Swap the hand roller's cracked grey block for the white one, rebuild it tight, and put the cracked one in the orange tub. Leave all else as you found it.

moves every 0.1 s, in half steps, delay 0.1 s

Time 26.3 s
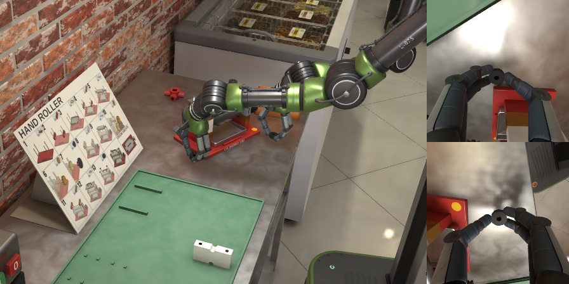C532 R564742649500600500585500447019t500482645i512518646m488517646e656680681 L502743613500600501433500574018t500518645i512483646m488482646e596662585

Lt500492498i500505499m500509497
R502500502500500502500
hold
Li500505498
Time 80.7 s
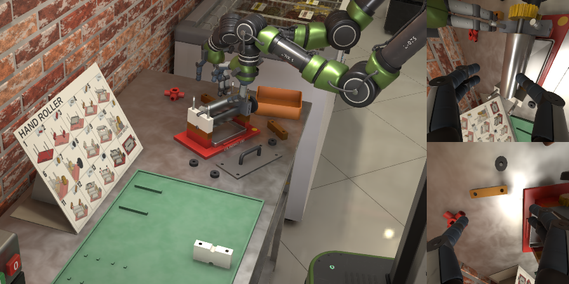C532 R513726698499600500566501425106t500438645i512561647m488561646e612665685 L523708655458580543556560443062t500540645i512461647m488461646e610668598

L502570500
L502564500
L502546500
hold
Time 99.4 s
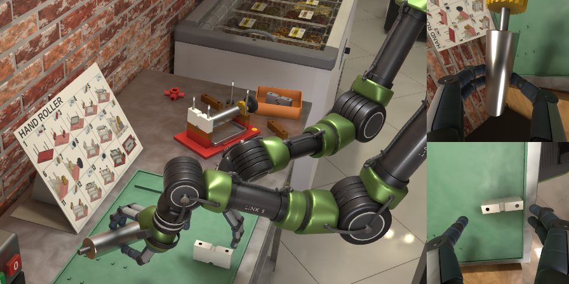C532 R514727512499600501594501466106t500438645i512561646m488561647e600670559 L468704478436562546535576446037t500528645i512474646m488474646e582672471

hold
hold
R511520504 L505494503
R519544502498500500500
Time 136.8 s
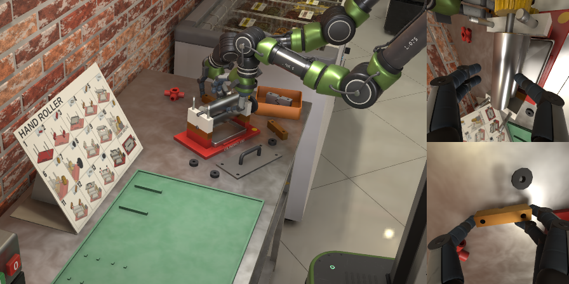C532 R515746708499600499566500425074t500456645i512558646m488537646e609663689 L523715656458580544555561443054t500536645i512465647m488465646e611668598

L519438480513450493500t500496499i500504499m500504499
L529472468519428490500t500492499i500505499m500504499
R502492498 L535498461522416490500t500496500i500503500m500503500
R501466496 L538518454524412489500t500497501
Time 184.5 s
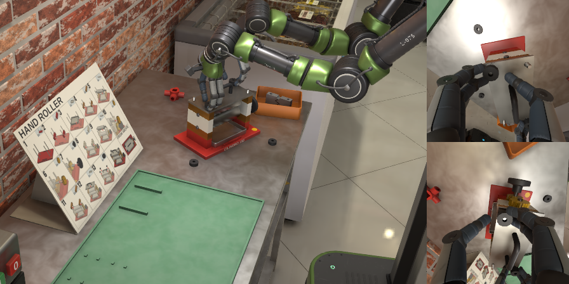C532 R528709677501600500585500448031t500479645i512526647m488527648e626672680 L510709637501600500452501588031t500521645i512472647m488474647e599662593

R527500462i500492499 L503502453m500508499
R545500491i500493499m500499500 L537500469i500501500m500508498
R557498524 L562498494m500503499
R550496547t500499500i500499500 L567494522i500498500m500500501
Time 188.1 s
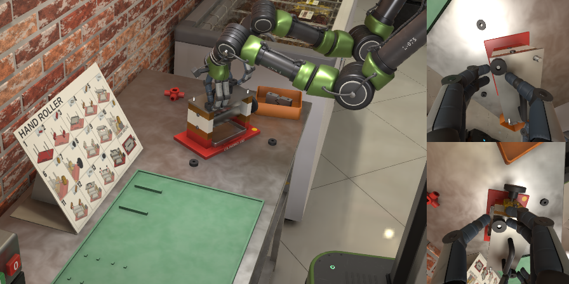C532 R532709680500600500585500447026t500478645i512522647m488521646e631674681 L515710637500600500453500588026t500521645i512478646m488479647e604666592

hold
hold
L502496500
R502498500
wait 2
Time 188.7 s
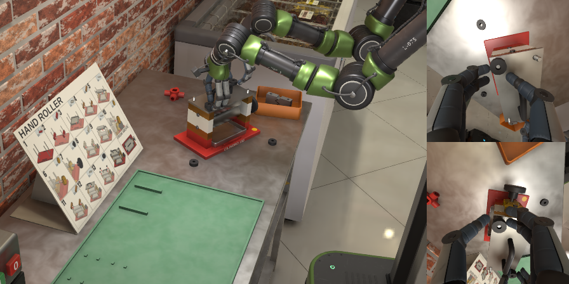C532 R533709680500600500585500447027t500477645i512522647m488521646e631674681 L515709637500600500453500588027t500523645i512478646m488479647e604666592

R489498504 L492498512
R472498505 L479498520
R461498487 L459498510
R457498466m500498500 L446498492
R469500447m500493499 L447500469i500509499
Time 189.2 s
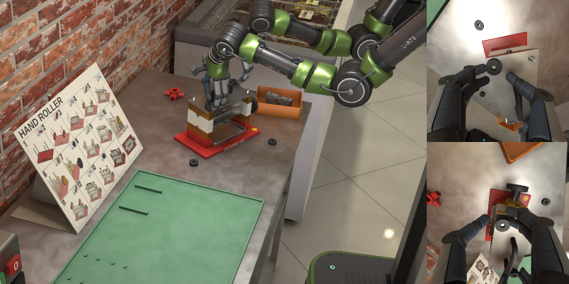C532 R530709680501600500585500448030t500477645i512522647m488528647e629673681 L513709638500600500453500588031t500523645i512471648m488479647e602664593

R491500441m500490499 L463500454i500512498
R518500454i500494499m500491498 L491498451i500511498m500507499
R540500476i500493498m500498499 L523500461i500503499m500509498
R553498510m500501500 L554498484i500498500m500506499
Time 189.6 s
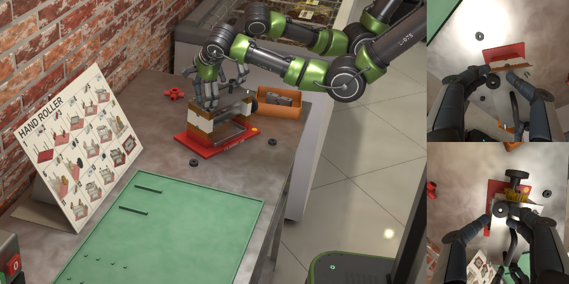C532 R527709673500600500585500448028t500477645i512525647m488520647e626672678 L507709633500600500453500588028t500523645i512481646m488475647e597662592

R554496538i500499500 L567496510m500501500
R536496558 L560496535
R514500564t500507498 L546500550t500494499
R486498545t500509498 L513498548t500491498m500499500
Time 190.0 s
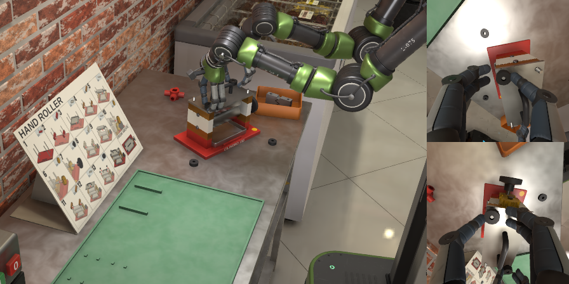C532 R533709676500600500585500448033t500471647i512521646m488521646e632675680 L513709633499600501452499588034t500530647i512479646m488480646e604666590

R461498520 L477498537
R448500485t500501500 L447500512t500499500
R449502459t500499501 L435502488
R466500441 L443502466i500507499
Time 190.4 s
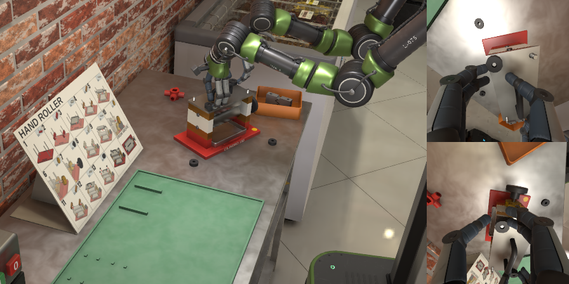C532 R531709681500600500585500447027t500479645i512521647m488526647e629673681 L514709639500600500453500588029t500521645i512472647m488479646e602664593

R488500439m500491498 L462502452t500501500i500511498
R518500454m500492499 L491500451i500509499
R541500478i500493499m500498500 L525500461i500502500m500508499
R555498512i500495499 L554498484m500505499
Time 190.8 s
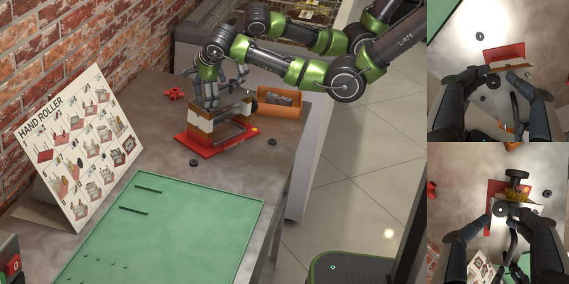C532 R527709673500600500585500448028t500478646i512524647m488521646e625672678 L507709633500600500453500588028t500523645i512479646m488475647e597662592

R554496538i500499500m500501500 L567494510i500498500m500501500
R535496556m500501500 L560496535
R516500562t500507498i500501500 L547500552t500494499
R488498545t500508498 L513498548t500490498
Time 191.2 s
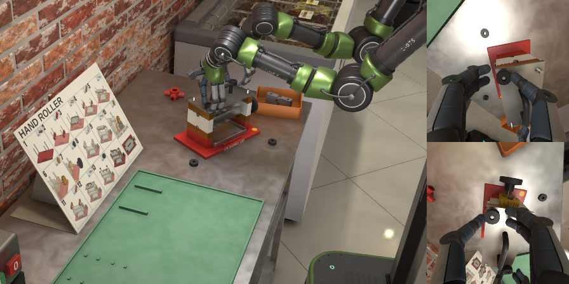C532 R533709676500600500585500448033t500471647i512521647m488521647e632675680 L513709633499600501452499588034t500530647i512479646m488479647e604666590

R461498520 L477498539t500494499
R446500486t500501500 L447500512t500499500
R447502459t500499500 L435502488
R466500441 L442500464i500507499
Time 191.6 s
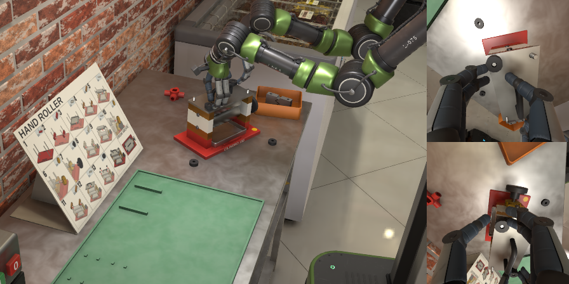C532 R532709681500600500585500447026t500478645i512521647m488523647e629673681 L515709639500600500453500588027t500521645i512476647m488479647e602664593

R491502441m500491498 L460500453t500501500i500511498
R518500454m500492498 L491500451i500510499m500506499
R541500478i500493498m500498499 L525500461i500503500m500508498
R555498512 L554498484i500499500m500505499
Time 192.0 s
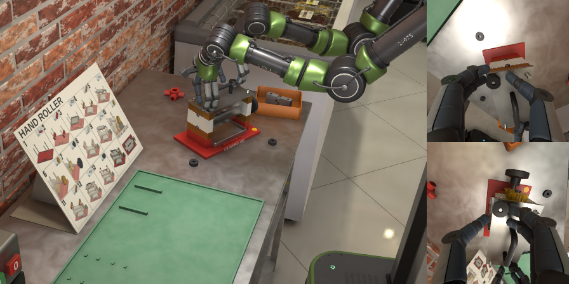C532 R527709673500600500585500448028t500477645i512525647m488521646e626672678 L507709633500600500453500588028t500522645i512479646m488475647e597662592

R556496538i500499500m500501501 L567496510m500501500
R535496556 L560496535i500498500
R514500562t500507499 L546500550t500494499
R486498545t500509498 L513498548t500491498
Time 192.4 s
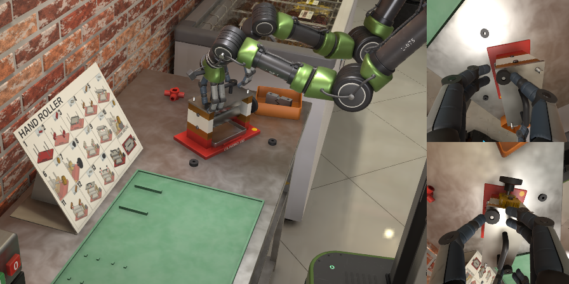C532 R533709676500600500585500448034t500471647i512521646m488521647e632675680 L513709633499600501452499588034t500530647i512479646m488479647e604666590

R461498520t500505499 L477498539
R448500485t500501500 L448500514t500499500
R449502459t500499500 L435502488
R466500441 L442500464i500507499
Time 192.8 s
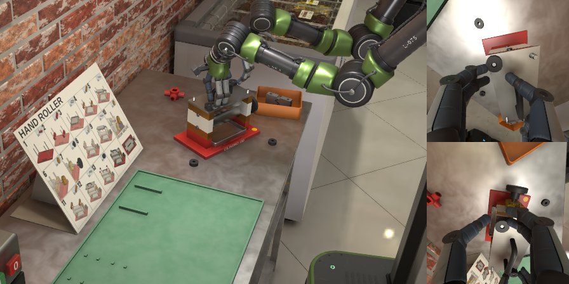C532 R531709681500600500585500447028t500479645i512521647m488526648e629673681 L514709639500600500453500588029t500522645i512472647m488479647e602664593

R488500439t500499500m500490498 L460500451t500501500i500512498
R515498450m500491497 L488498449i500511498
R535498473i500494498m500497499 L516500456i500504499m500509498
R552500508m500501500 L551502480i500499500
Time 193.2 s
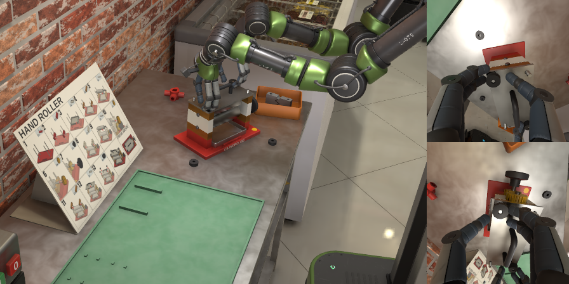C532 R528709673500600500585500448028t500478645i512524647m488521646e626672678 L507709634500600500452500588028t500523645i512479646m488475647e597662592

R554498537i500499500 L565496508i500498501m500501500
R531496547 L553494531
R510500551 L535498542t500495499
R503500538t500508498 L522500539t500490498
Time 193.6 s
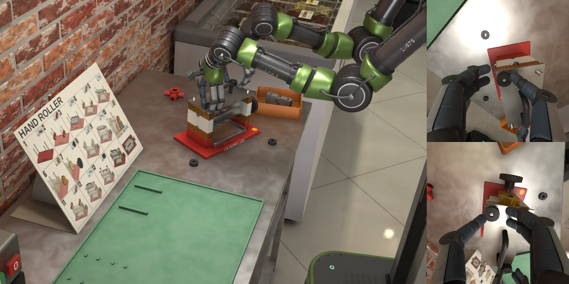C532 R532709674499600500586501448034t500471647i512521646m488521646e632674679 L512709631499600500452499588035t500531647i512479647m488479647e604666590

Rt500507499 Lt500491499
R495498505t500502500 Lt500497500
Rt500499500 Lt500501500
hold
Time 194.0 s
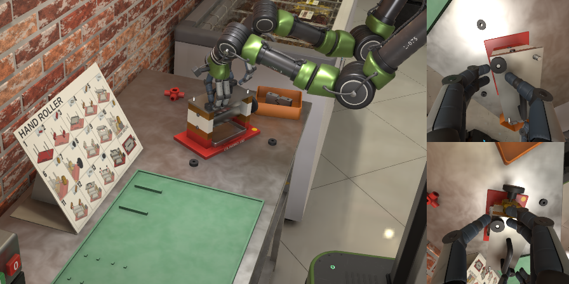C532 R533709680500600500585500447025t500479645i512521647m488521646e631674681 L515709637500600500453500588025t500520645i512479647m488479647e604666592

Rt500499500
hold
hold
R496498489500452500500t500499500i500501500 L493496493500452500500t500501500i500500499m500499500
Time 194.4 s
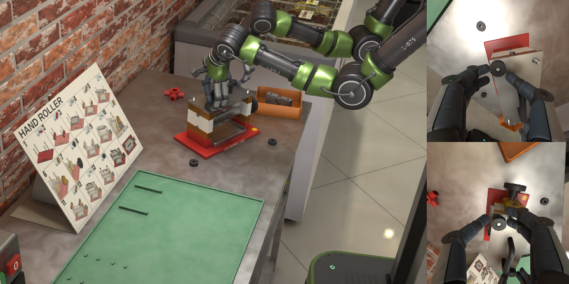C532 R532709679500600500585500447027t500477645i512521647m488522646e631674680 L514710636500600500453500588027t500522645i512478647m488479647e604666592

R490498478500410500500t500503500i500496500m500496500 L479496488500412500500t500496500i500501499m500504500
R488498478500410502500t500504500i500495500m500495500 L477498488500410500500i500501500m500505500
R491498485498440502500t500504500i500495500 L484498493500440502500t500496500i500499500m500505500
R497498493498472502500t500499500i500496500m500495500 L495498495500472502500t500498499i500501500m500501499
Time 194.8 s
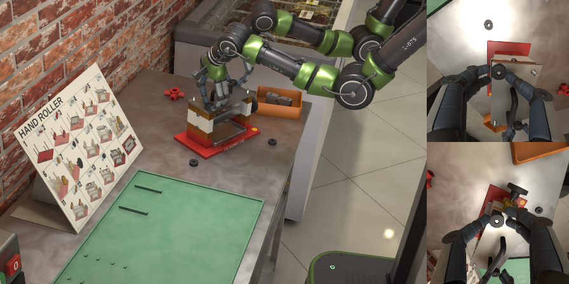C532 R531709677501600501597499476024t500478646i512519647m488519646e632674681 L512709635501600500428501569024t500521646i512479646m488481647e605666592

Rt500505499i500497499m500497499 L501498496t500493497i500506498m500505498
Rt500512496i500492497m500491497 Lt500490496i500509498m500509497
Rt500513495 L502498498t500493498i500506499m500506498
Rt500513495i500492497m500491497 Lt500491497i500505498m500507497
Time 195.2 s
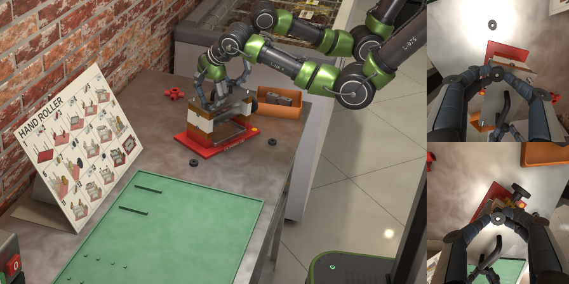C532 R530709676500600500599500488019t500480645i512515646m488517646e632675682 L511709635500600500420500560019t500518644i512482646m488483646e605666593

R504498497500508500500t500513495i500492497m500490496 L502498498500508500500t500489496i500507498m500509497
R504498499500548500500 L504498497500548500500t500487495i500509497m500511496
R504498499500596500500 L504498497500596500500t500485494i500510497m500512496
R504498499500636500500t500515494i500491496m500488496 L504498497500636500500t500483493i500512496m500513495
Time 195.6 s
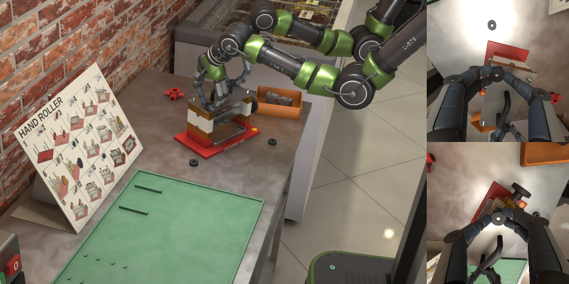C532 R530710676500600500599500484017t500481645i512514646m488517646e632674682 L511709635500600500423500564018t500518644i512482646m488484646e605666593

R504498499500658500500t500517493i500490496m500487495 L504498497500658502500t500482492
R504498499502666502500t500519491i500489495m500485494 L504498497502666502500
R502496498502660502500t500519492i500490496 L502496498504662501500
R497494496504620501500i500493498m500481493 L500496498506622499500i500514495
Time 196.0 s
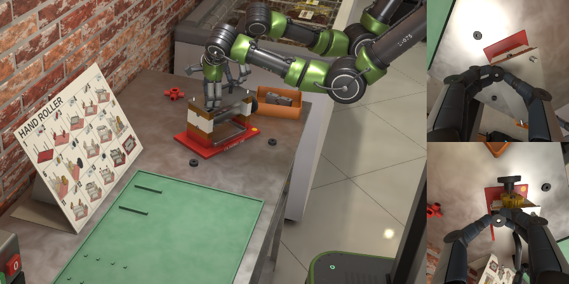C532 R531710677501600498563498422014t500483644i512510644m488518646e625672678 L512710635500600498484502599017t500517644i512482646m488485645e597661592

R495494497504574501500i500495499m500480492 L494496499506574499500t500483493i500517494
Li500519493m500507497
hold
hold
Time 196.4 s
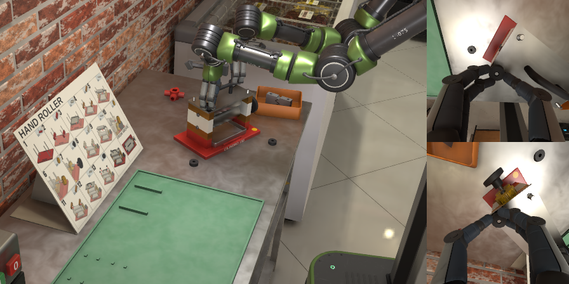C532 R532710677500600499517499402014t500483644i512508644m488519646e618668676 L513710635500600500534500594016t500517644i512480646m488489644e589655593

hold
R500500500500500500500i500496498m500478491 L500500500500500500500
hold
hold
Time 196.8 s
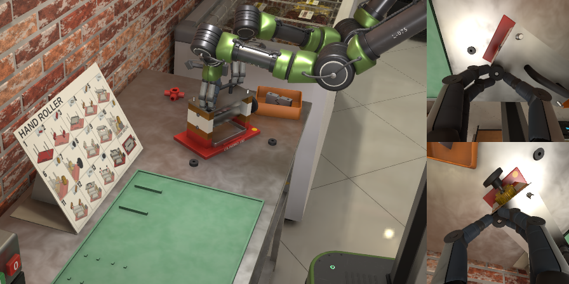C532 R532710677500600500516500401014t500483644i512508644m488520646e618668676 L513710635500600500536500593016t500517644i512480646m488489644e589654593

hold
Rt500515495i500497499m500481493 Lt500485494i500517494m500505498
R496498499t500506498i500499500m500492498 L496498501t500494498i500507498m500502499
R492496500502506502500t500499500i500501500m500501500 L494496501500506502500t500501500i500499500m500499500
R491494498t500498500i500502500m500502500 L492494502t500502500i500498500m500498500
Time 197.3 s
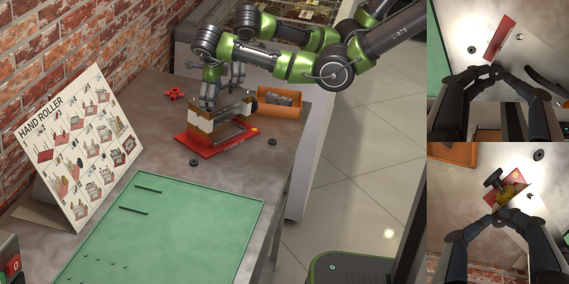C532 R532710677501600499517499401015t500483644i512509645m488520647e618668676 L513710635501600500535500594017t500518644i512479646m488489645e589655593

Rt500497500i500503500m500502500 Lt500503500i500497500m500497500
Rt500496500i500504500m500503500 Lt500503500i500496500m500496500
Rt500492501i500516501m500507500 Lt500508501i500495500m500488501
Ri500519501 Lt500507501i500497500m500486501
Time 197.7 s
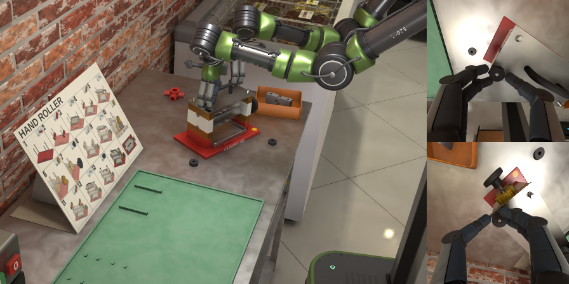C532 R532709677500600500515500401023t500479644i512513645m488524647e618668676 L512709635500600500537500593025t500521644i512475646m488484645e588654594

Rt500495501i500518501m500503500 Lm500486501
Ri500507501 Li500499500m500494500
Rt500498500i500500501 Lt500501500m500499500
Ri500497500m500499500 Lm500502500
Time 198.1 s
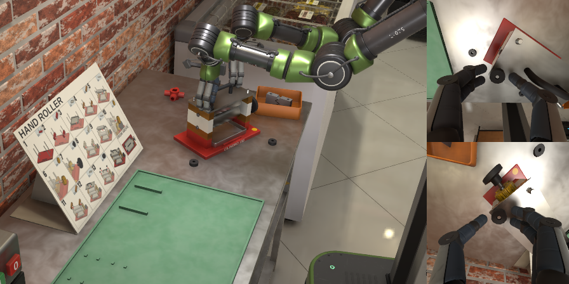C532 R530709676500600500514500401040t500473645i512531647m488528647e617668675 L511709635500600500537500593039t500527645i512473646m488471646e588654594

Rt500499500
R502488500 L502486500
R502472502 L500472498
R527456503500492500500 L492456479502486500500
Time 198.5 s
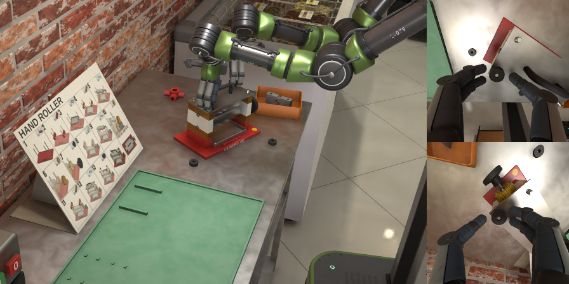C532 R531709676500600500514500401039t500471645i512528646m488528647e617668675 L512709635500600500537500593038t500528645i512473646m488472646e588654594

R560446505500482500500 L483446452502466500500
R599456506500470500500 L474462426500446500500
R625474505500460500500 L468488408500432500500
R635504494500452500500 L469530414500426500500
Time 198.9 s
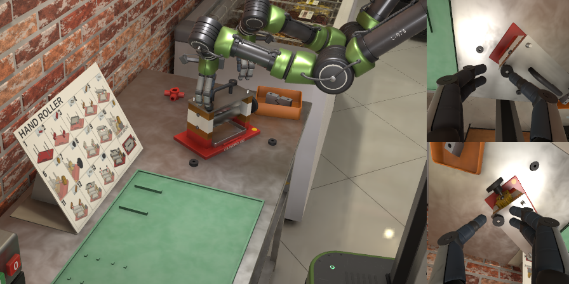C532 R539702677500600500524500403039t500471645i512528646m488528647e623670676 L508702628500600500521500598038t500528645i512473646m488472646e589655591

R633534481500446500500 L475568432500422500500
R608564457500442498500 L481598453500422500500
R578588438500442498500 L488618468500420500500
R550602423500446500500 L491628475500420502500
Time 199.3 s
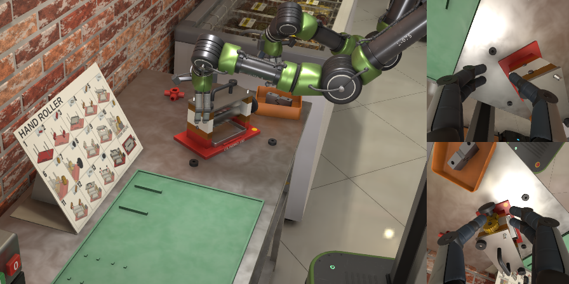C532 R558707674500600500550500413039t500471645i512528646m488528647e644678680 L504712618501600501481500598038t500528645i512473646m488472646e592659585

R531612415500448500500 L494634479498420502500
R523616410500450500500 L495620483498428502500
R519616409498450500500 L497600486498440502500
R517604417498456500500 L498568492501458504500
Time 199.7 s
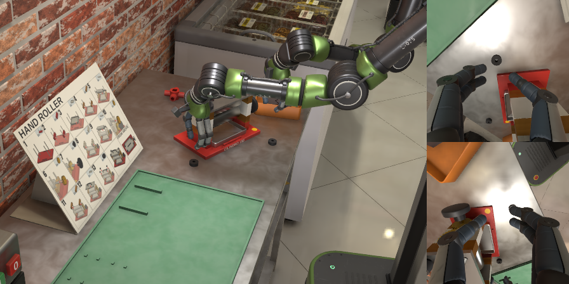C532 R563724661500600501572500430039t500471645i512528646m488528647e654679681 L503731614501600500443500582038t500528645i512473646m488472646e597662585

R515586428498462500500 L501540496
R511560449498474500500
R507536470 L502508500498496500500
R504518487498492502500
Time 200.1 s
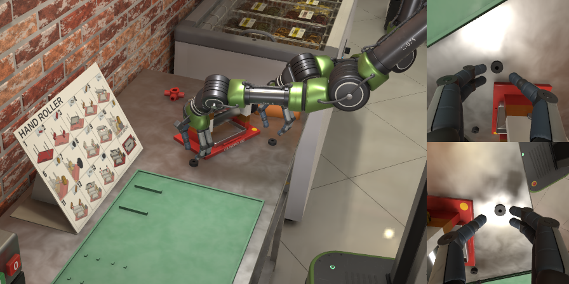C532 R565737650500600500584500445039t500471645i512528646m488528647e656680681 L502738614500600501432499574038t500528645i512473646m488472646e598663585

hold
hold
hold
hold
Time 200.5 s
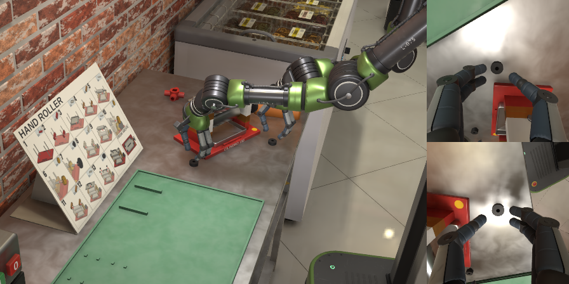C532 R565738649500600500585500447039t500471645i512528646m488528647e656680681 L502738614500600500432500573038t500528645i512473646m488472646e597663585

R500516500 L504516499
R500534500 L504534499500500502500
R500550500 L504550499
R500552500 L502550500
R502538500 L502536500
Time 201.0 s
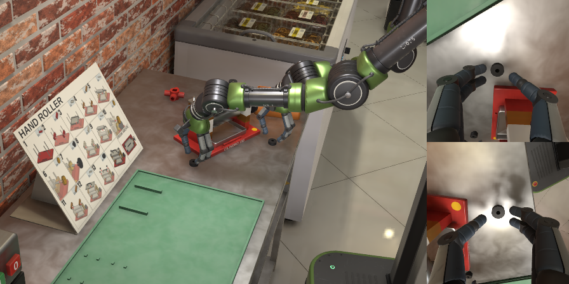C532 R565742649500600500585500447039t500471645i512528646m488528647e656680681 L503742614500600500432500573038t500528645i512473646m488472646e597662585

L502520500
R502508502500500500500
Rt500504500i500496500m500495500 Lt500497500i500504500m500503500
Rt500512500i500488500m500487500 Lt500489500i500512500m500511500
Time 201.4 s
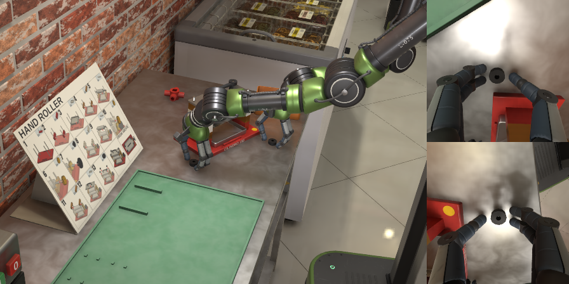C532 R564747649500600500585500447039t500471645i512528646m488528647e655680680 L502747614499600500432500573038t500528645i512473646m488472646e595661585

L502500500t500489500
Rt500505500i500494500m500494499 Lt500494500i500503500m500507500
Rt500499500i500495500m500499499 Lt500497499i500502499m500501500
Rt500505498i500497499m500495498 Lt500493497i500506498m500505498
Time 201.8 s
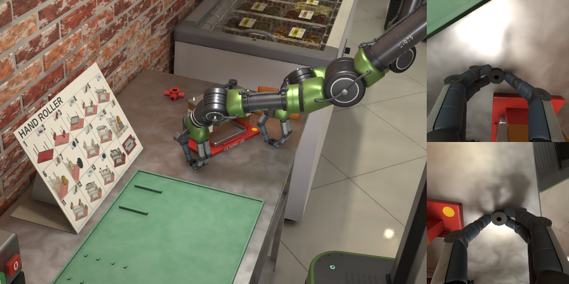C532 R564747650500600500585500447021t500480646i512519647m488518647e655679680 L502747613499600500432499573021t500519645i512481647m488481646e595661585

Rt500511496i500494497m500491497 Lt500489495i500510497m500508497
Rt500513495i500493497m500490497 Li500509497m500509497
Rt500510497i500494498m500492498 Lt500490496i500509497m500509497
Rt500509497 Lt500490497m500510497
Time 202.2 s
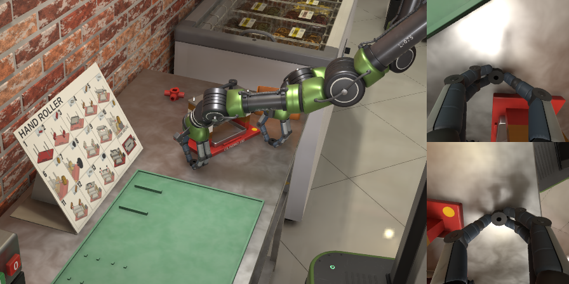C532 R564747650500600500585500447019t500481645i512518646m488518647e655680680 L502748613499600500432500573019t500517644i512482646m488481646e595661585

R502500500
Rm500491497
hold
hold
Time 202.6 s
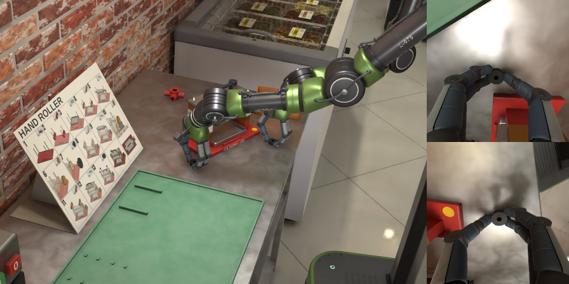C532 R564747650500600500585500447019t500482645i512518646m488518647e655680680 L502747613499600500432499573019t500517644i512483646m488481646e595661585

R503466504500502500500 L502468502500502500500
R502432512500504500500 L503434506500504500500
R502400532500506500500 L503396514500508500500
R503384557500508500500 L502374522500512500500
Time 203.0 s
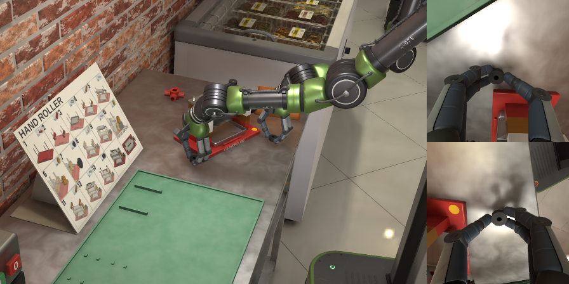C532 R564742650500600500584500446019t500482645i512518646m488518647e656680681 L502743614499600500433499574019t500517644i512483646m488481646e596662585

R501382581500508500500t500509497i500492498m500490497 L500364535500514500500
R496384596500510500500t500511496i500491497 L499362549500514500500
R481384593500510500500t500512496i500490497m500488496 L498368564500514498500
R464380578500510500500 L497374578500514498500
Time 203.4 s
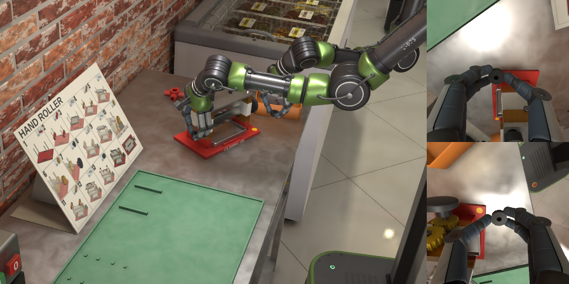C532 R564727660500600500582500443019t500482645i512518646m488518647e659680683 L502725618499600500437499578018t500517644i512483646m488481646e598663586

R442378548502510500500 L495384591500514498500
R422382517502510500500m500489496 L493392601500516500500
R404394488502510500500 L492408609500516500500
R399414471500512500500 L492428609500518500500
